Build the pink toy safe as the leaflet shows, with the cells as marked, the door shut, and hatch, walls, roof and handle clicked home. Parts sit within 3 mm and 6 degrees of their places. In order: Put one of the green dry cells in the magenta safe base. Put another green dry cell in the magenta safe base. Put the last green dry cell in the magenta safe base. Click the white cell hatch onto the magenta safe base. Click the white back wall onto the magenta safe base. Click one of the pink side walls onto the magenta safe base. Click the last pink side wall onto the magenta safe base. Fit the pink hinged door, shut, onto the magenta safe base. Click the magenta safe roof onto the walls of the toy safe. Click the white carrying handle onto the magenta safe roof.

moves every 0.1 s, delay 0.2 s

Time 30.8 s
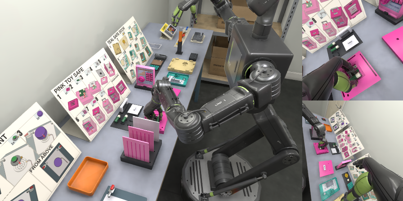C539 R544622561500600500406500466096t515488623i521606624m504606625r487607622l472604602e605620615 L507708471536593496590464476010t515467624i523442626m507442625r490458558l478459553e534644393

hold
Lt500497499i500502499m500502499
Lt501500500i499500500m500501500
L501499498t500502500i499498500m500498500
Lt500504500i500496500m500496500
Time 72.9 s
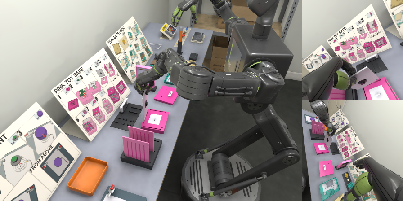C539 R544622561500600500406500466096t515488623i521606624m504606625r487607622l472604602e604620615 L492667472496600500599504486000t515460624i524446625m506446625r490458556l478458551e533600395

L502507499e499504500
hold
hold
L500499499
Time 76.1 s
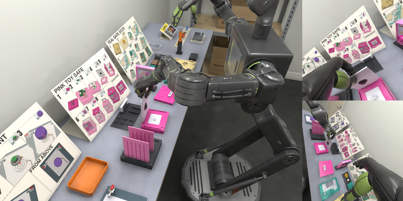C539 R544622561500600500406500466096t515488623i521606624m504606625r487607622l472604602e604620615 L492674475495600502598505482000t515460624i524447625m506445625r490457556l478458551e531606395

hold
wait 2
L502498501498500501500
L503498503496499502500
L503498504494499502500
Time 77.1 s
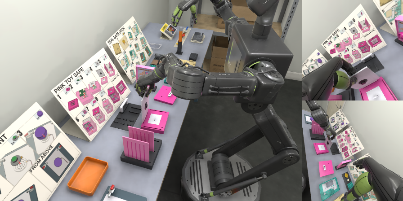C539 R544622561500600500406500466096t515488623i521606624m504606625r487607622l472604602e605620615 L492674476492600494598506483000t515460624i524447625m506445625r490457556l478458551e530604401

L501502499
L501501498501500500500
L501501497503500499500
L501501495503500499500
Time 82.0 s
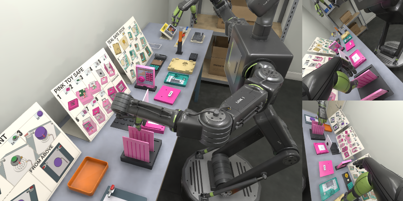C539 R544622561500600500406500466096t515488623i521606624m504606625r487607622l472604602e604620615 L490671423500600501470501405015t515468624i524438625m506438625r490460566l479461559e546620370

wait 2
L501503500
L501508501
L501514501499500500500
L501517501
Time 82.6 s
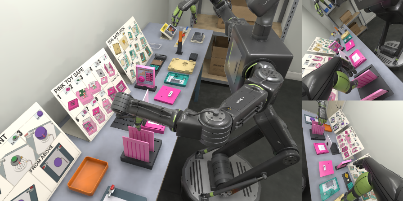C539 R544622561500600500406500466096t515488623i521606624m504606625r487607622l472604602e604620615 L490672423500600500470500405015t515468624i524438625m506438625r490460566l479461559e546620370

L501515501
L501510500
L501504499
hold
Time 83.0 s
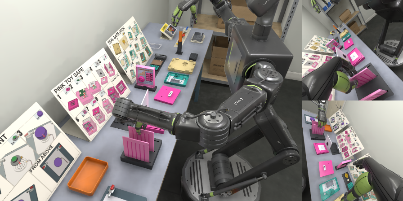C539 R544622561500600500406500466096t515488623i521606624m504606625r487607622l472604602e604620615 L490678423500600499470499405015t515468624i524438625m506438625r490460566l479461559e546623371

hold
L501499500
hold
hold
L501499500
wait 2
L501499500t500496500i500505500m500505500
hold
Li500505500m500505500
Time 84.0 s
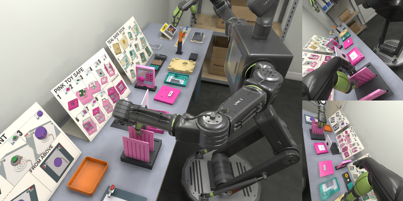C539 R544622561500600500406500466096t515488623i521606624m504606625r487607622l472604602e604620615 L490680423500600499470499405015t515468624i524438625m506438625r490460566l479461559e546624371

L501499500t500497500i500505500m500505500
Lt500497500i500505500m500505500
Lt500497500i500505500m500505500
Lt500499499i499501499m500501499
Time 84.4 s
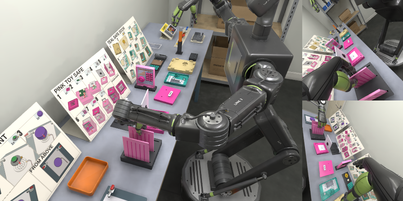C539 R544622561500600500406500466096t515488623i521606624m504606625r487607622l472604602e604620615 L490680423500600499470499405005t515464624i524444626m506444625r490460566l479461559e546624371

Lt500493498i499503499m500502498r500500499l500500499
Lt501487496i498504498m500504497r500500497l501500497
Lt501486495i499506497m499506497
L501496500i498507497m499507497r500500497l501499497
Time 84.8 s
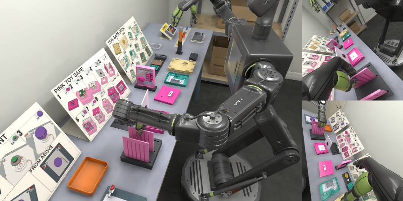C539 R544622561500600500406500466096t515488623i521606624m504606625r487607622l472604602e604620615 L490680424500600499470499405002t515463624i524447625m506447625r490460566l479461559e546624371

L501491500r500500497
L502486499l500500498
L503481499r500500497l500500498
L509477500
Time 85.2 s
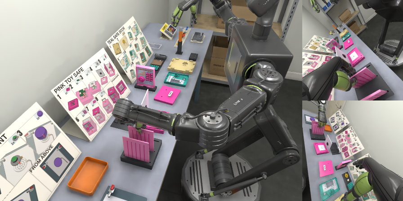C539 R544622561500600500406500466096t515488623i521606624m504606625r487607622l472604602e604620615 L490678424500600499470499405000t515462624i523447625m506447625r490460562l479460556e546623371

L521475501r500499497l500499498
L533474504e520490482
L541474510501499499500e523489481
L543476518r500499499l500499498e521490484
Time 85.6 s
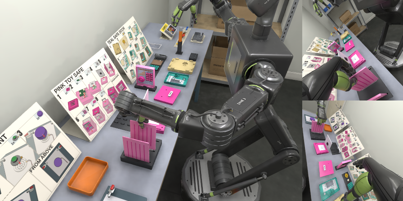C539 R544622561500600500406500466096t515488623i521606624m504606625r487607622l472604602e604620615 L494670424500600499470499405000t515462623i523447625m506447625r490460559l479460553e549620368

L543479524501499499500
L539480531501498499500
L535482537501498499500r499499499
L529485542501498500500
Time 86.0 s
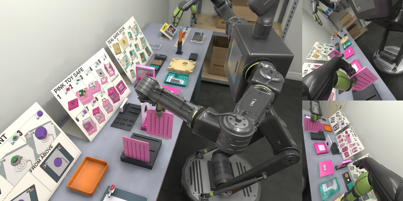C539 R544622560500600500406500466096t515488623i521606624m504606625r487607622l472604602e605620615 L512660431500600500471500404000t515462623i523447625m506447625r490459557l478459551e557616361

L523488546502498500500e485490513
L515490549e478486520
L507492550501499499500e472486528
L499495551501498499500e469489534
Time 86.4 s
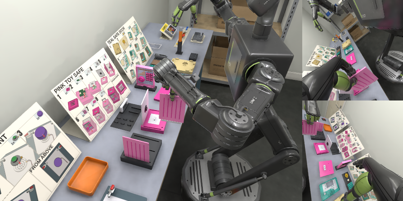C539 R544622560500600500406500466096t515488623i521606624m504606625r487607622l472604602e604620615 L524653449500600501474501403000t515462623i523447625m506447625r489458556l478458551e554613364

L491498551502498500500e470492537
L483501549502498500500e471495541
L476505545e473500542
L474514536e478506537
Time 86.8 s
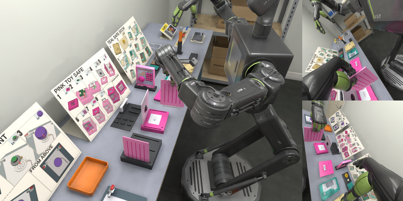C539 R544622561500600500406500466096t515488623i521606624m504606625r487607622l472604602e604620615 L524651472501600502476503403000t515462623i523447625m506447625r489458556l478458551e541607378

L477526523501499501500
L485535511
L494537502501500501500
L499532498
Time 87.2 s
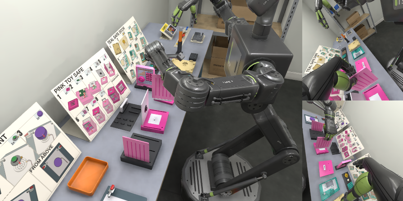C539 R544622561500600500406500466096t515488623i521606624m504606625r487607622l472604602e604620615 L513658488502600503478503403000t515462623i523447625m506447625r489458556l478458551e531610394

L501521497e499509500
L501511498
hold
hold
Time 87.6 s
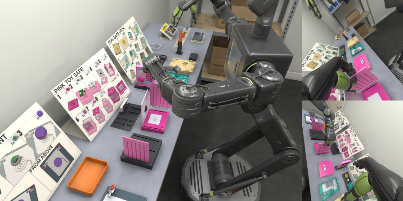C539 R544622561500600500406500466096t515488623i521606624m504606625r487607622l472604602e604620615 L511671489502600504478504403000t515462623i523447625m506447625r489458556l478458551e530617395

hold
hold
hold
L501499499
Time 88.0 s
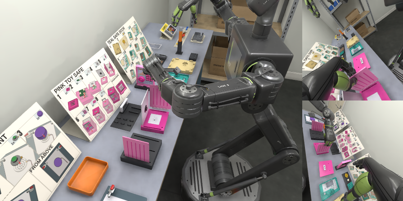C539 R544622561500600500406500466096t515488623i521606624m504606625r487607622l472604602e605620615 L511672489501600504478504403000t515462623i523447625m506447625r489458556l478458551e530617395

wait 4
L501499498
hold
hold
hold
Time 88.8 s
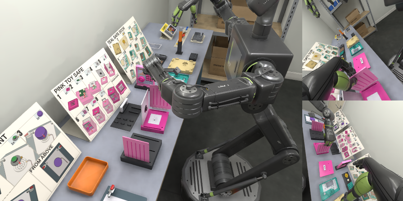C539 R544622561500600500406500466096t515488623i521606624m504606625r487607622l472604602e604620615 L511672489501600504478504403000t515462623i523447625m506447625r489458556l478458551e530617395

L497499498500501499500
L493500498501502497500
L490500498501502497500
L491500498501502497500
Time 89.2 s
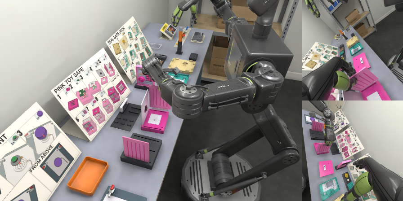C539 R544622561500600500406500466096t515488623i521606624m504606625r487607622l472604602e604620615 L510673488503600504477504403000t515462623i523447625m506447625r489458556l478458551e530618395

L495501497
L499502496
L500503496
L501504498
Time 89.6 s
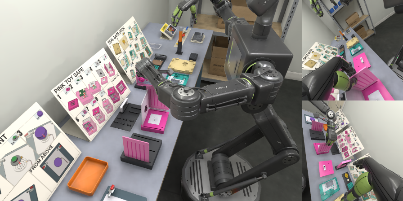C539 R544622561500600500406500466096t515488623i521606624m504606625r487607622l472604602e604620615 L507673488506600505475507403000t515462623i523447625m506447625r489458556l478458551e529621396

L500503500
L500502500t500488496i499507498r500499500
L502501499501500501500
L504500497501500503500
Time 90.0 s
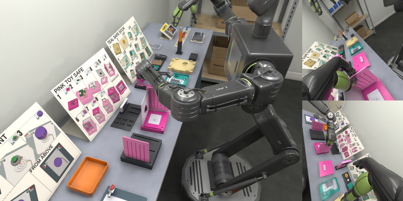C539 R544622561500600500406500466096t515488623i521606624m504606625r487607622l472604602e605620615 L507675488506600505475506403000t515462623i523447625m506447625r489458556l478458551e529622396

L505500496502500503500
L505500497502500503500
L503500497
hold
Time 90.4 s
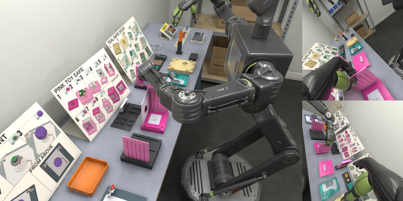C539 R544622561500600500406500466096t515488623i521606624m504606625r487607622l472604602e605620615 L508676487503600507475507404000t515462624i523447626m506447625r490457556l478458551e530622394

hold
L501501499t501486495i499508497m500508496
L501503499t501485494i498508496
L501504498t501484494
L501504498
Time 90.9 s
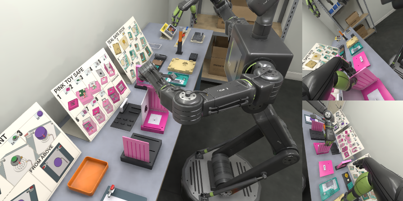C539 R544622561500600500406500466096t515488623i521606624m504606625r487607622l472604602e604620615 L508676487502600507475508404000t515462624i524447626m506447625r490457556l478458551e530622393

L501504499m499509495e499499501
L501504499i499509497
L501504498
hold
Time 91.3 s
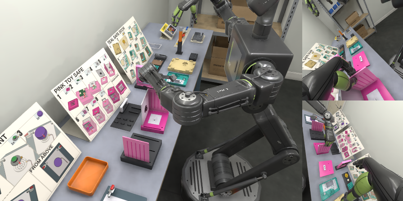C539 R544622561500600500406500466096t515488623i521606624m504606625r487607622l472604602e605620615 L508678487502600508475508404000t515461623i523447625m507448625r490457556l478458551e530623394

hold
L501502498t500492497i498504498m499504498
L501500498t499500500i499500500m500501500
L501500498t500502500i500498500m500498500
L501499498t500504500i500496500m500496500
L501495498t500507500i501491500m500492499r500501502l500501501
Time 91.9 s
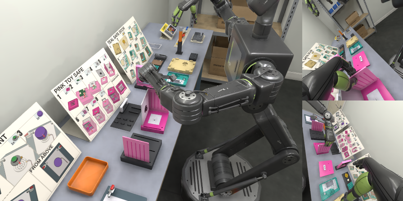C539 R544622561500600500406500466096t515488623i521606624m504606625r487607622l472604602e605620615 L508677487502600507475508404001t515462624i524446626m508447625r490457556l478458551e530622394

L501489499i500491499m500491499r500500504l501502505
L501483499t500502501i499495500m499495501r500501504l500501504
L501480497i499500500m499499501l501502504
L497480488r500503504l501501504
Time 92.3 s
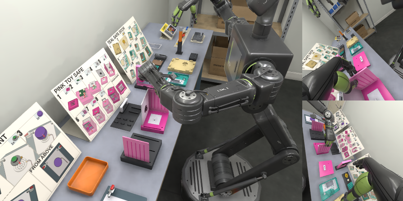C539 R544622561500600500406500466096t515488623i521606624m504606625r487607622l472604602e605620615 L508675487502600507475508404016t515469624i525437625m507438624r490458559l478460554e530622393

L493481476499500500500l501501504e508491485
L489484463r500501503e511491480
L487488454499501500500r500500502
L485491450499502500500
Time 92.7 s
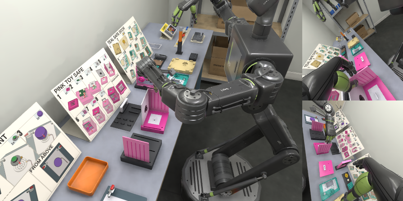C539 R544622561500600500406500466096t515488623i521606624m504606625r487607622l472604602e604620615 L506667480502600507474507404015t515468625i524438625m507438625r490460564l479461558e532618390

L485494450498501500500r500500501
L485495450498501500500e513498482
Re501498500 L485496450498501500500
L485498450498501501500
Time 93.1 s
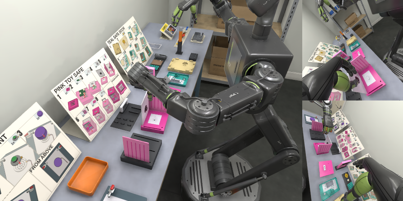C539 R544622561500600500406500466096t515488623i521606624m504606625r487607622l472604602e604620615 L500664458502600505473505404015t515468625i524438625m507438625r490460565l479461559e538618380

L486500450
L486501450498501500500
L485502450498502500500
L485504451
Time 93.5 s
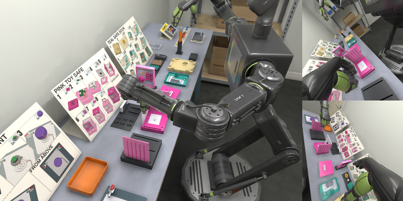C539 R544622561500600500406500466096t515488623i521606624m504606625r487607622l472604602e605620615 L493663436501600503472503404015t515468625i524438625m507438625r490460565l479461559e544618373

L486507453498501501500e502499498
Re499500500 L488510459
L490512467
L495512481499501500500
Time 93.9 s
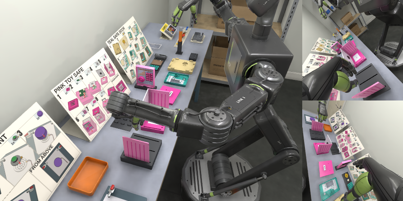C539 R544622560500600500406500466096t515488623i521606624m504606625r487607622l472604602e604620615 L487666415500600501470501405015t515468625i524438625m507438625r490460565l479461559e546619370

L499511493
L500506499
L501501501
hold
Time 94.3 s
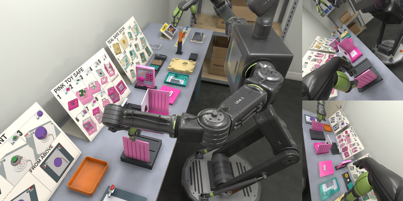C539 R544622560500600500406500466096t515488623i521606624m504606625r487607622l472604602e604620615 L485671408500600501469501405015t515468625i524438625m507438625r490460565l479461559e546621371

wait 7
L501499500
hold
hold
L501503501
L502508501500499500500
L502513501
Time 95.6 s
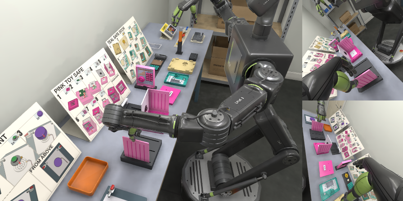C539 R544622560500600500406500466096t515488623i521606624m504606625r487607622l472604602e604620615 L485671409500600500469500405015t515468625i524438625m507438625r490460565l479461559e545621371

L502516501
L502514501
L501510500
hold
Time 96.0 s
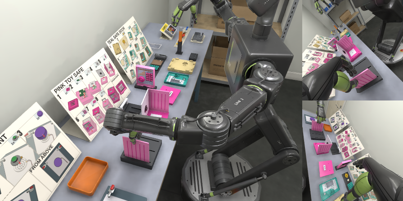C539 R544622560500600500406500466096t515488623i521606624m504606625r487607622l472604602e604620615 L485677409500600500470500405015t515468625i524438625m507438625r490460565l479461559e546624371

hold
L501499500
hold
Lt500494500i500505500m500505500
hold
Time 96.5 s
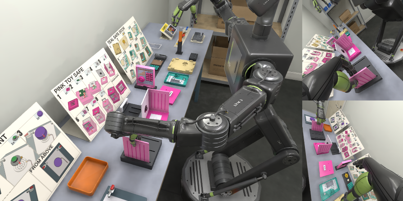C539 R544622560500600500406500466096t515488623i521606624m504606625r487607622l472604602e604620615 L485680409500600500470500405015t515468625i524438625m507438625r490460565l479461559e546625371

Lt500494500i500505500m500505500
Lt500495500i500505500m500505500
Lt500495500i500505500m500505500
Lt500499500m500503500
